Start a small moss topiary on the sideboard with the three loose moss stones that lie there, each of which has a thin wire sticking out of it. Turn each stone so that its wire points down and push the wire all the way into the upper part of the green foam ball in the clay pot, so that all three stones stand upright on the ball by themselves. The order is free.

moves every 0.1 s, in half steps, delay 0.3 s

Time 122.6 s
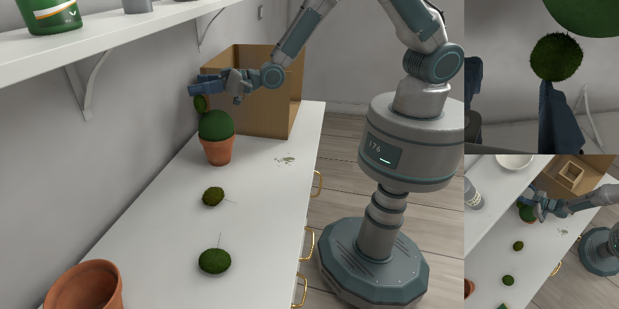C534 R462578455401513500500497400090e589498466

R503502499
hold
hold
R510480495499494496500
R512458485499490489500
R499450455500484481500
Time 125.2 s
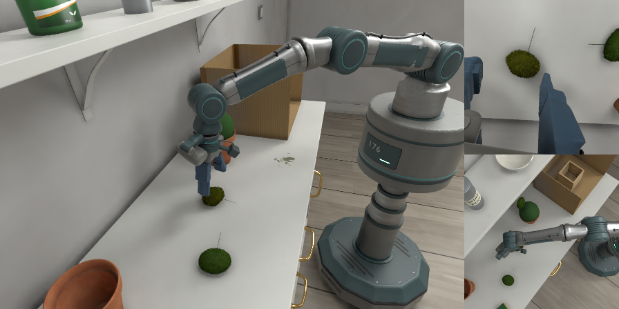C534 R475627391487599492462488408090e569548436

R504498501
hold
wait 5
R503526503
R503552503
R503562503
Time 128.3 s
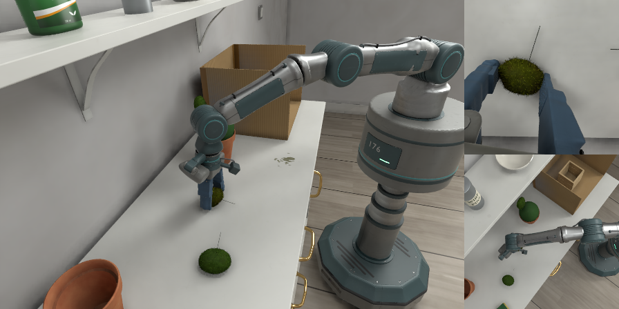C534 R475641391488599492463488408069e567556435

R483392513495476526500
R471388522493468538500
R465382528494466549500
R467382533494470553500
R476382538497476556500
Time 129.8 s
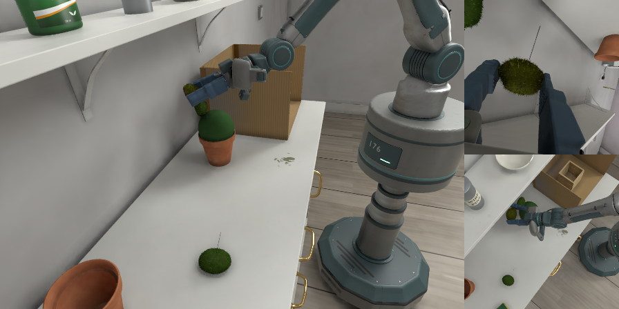C534 R469569422407530477523497403069e599491458

R515512548505526529500
R506510519502516518500
hold
hold
R502498501
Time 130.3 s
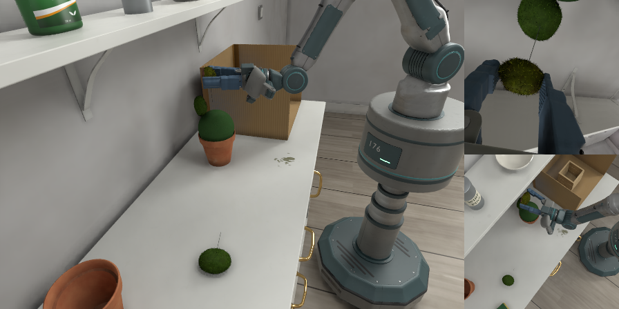C534 R476568444400496500499508400069e596493460

hold
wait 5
R501496498
hold
R503498499
hold
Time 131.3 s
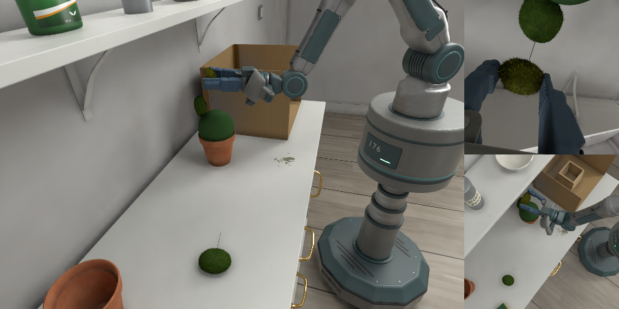C534 R476568444400494501498508400069e594495459

hold
R504510499501500498500
R504522499501500496500
R504526499
R502522501499500497500
R502514501
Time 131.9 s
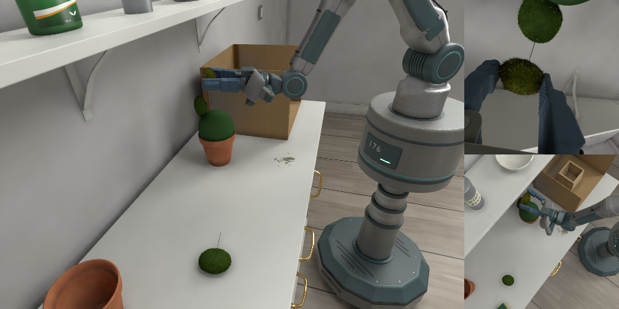C534 R476569444400495501498508400069e594495458

R504506501
R504502499
R503500499
R503500499
R502500501
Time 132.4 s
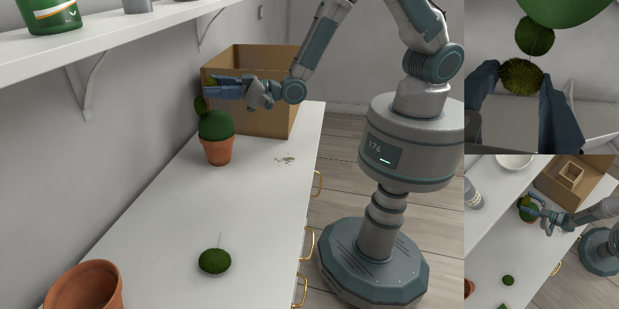C534 R476574444400497501498508400069e591498458

R502502501
R502502501
R504502499
hold
R503502499
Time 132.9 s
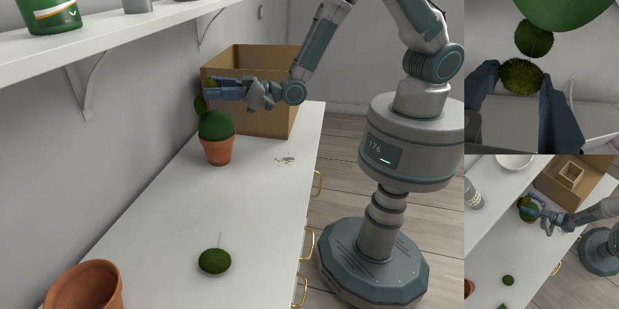C534 R476575444400496501498508400069e591498458

R502502501
R502502501
hold
R502500501
R503500499500500500521
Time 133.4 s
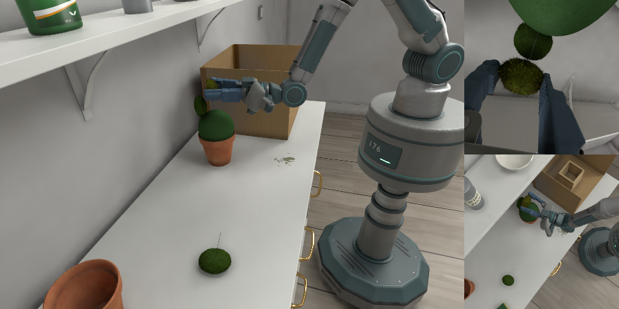C534 R476576444400496501498508400069e590499457

hold
hold
R504496501
hold
hold
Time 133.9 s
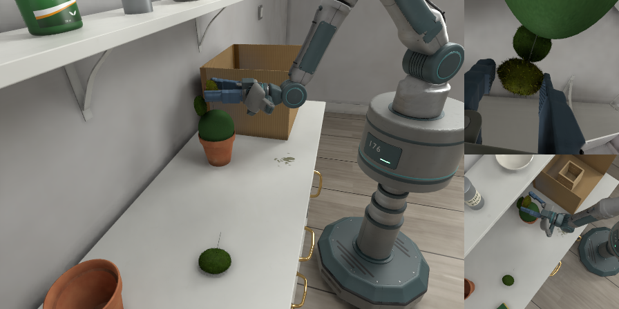C534 R476577444400497501498508400086e590499457

hold
R503472499
R501446498
R500436513
R497444533
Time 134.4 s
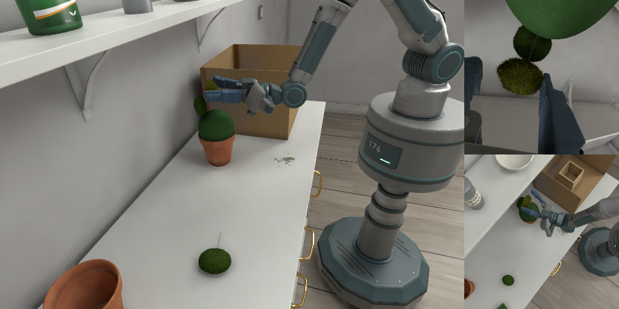C534 R476577444400497501498508400090e590499457

R494462547
R494482549
R496502530
R501514511
R503520497
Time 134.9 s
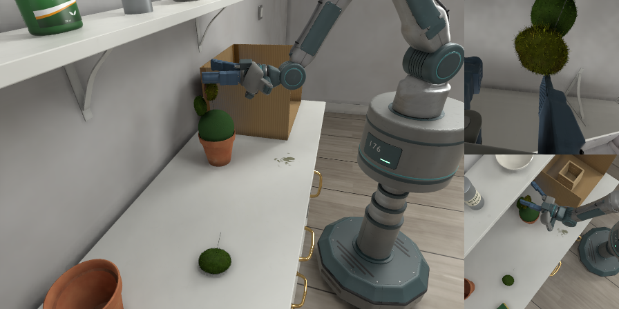C534 R475564450400497501498508400090e597492462

R503522497
R503524499
R504524499
R504522499
R503520499
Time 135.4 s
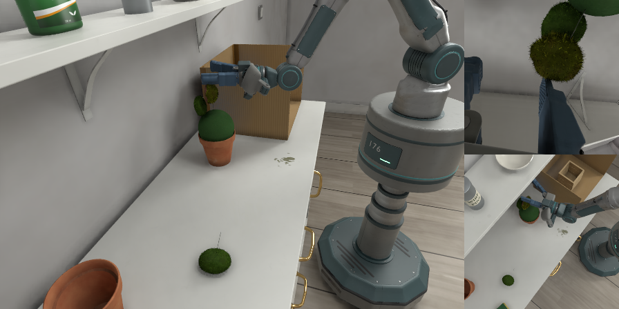C534 R474568454400497501498508400090e594494464

R503518499
R504516499
R504510499
R503506499
hold
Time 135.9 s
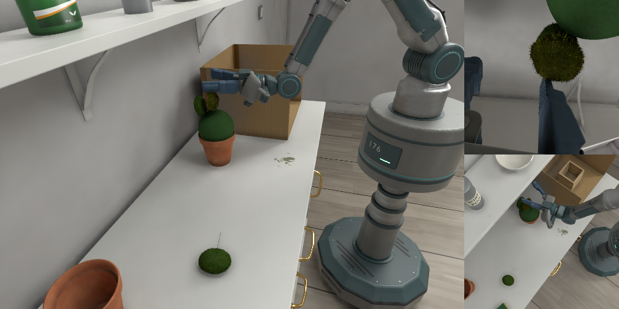C534 R474574454400497501498508400090e590497463

hold
R515482488506496494500
R523464470513492488500
R517462434519486481500
R503480399524480474500
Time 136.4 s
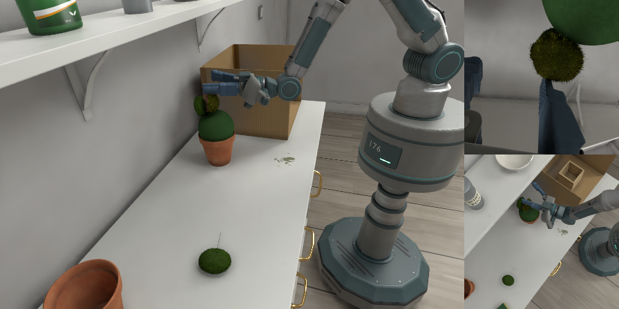C534 R474575454400496501498508400090e589498463

R492502383522476472500
R491516380519476470500
R492530383515476469500
R495538386513476469500
R496546389514476467500
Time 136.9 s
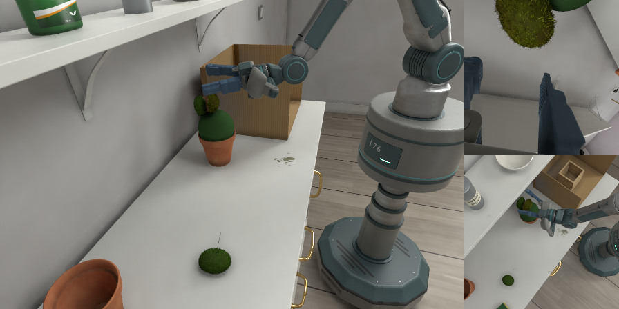C534 R475571434402516488516524404090e600490460

R498550389512476464500
R503558393511476462500
R507560394509476461500
R512562392509474461500
R518564388511474462500
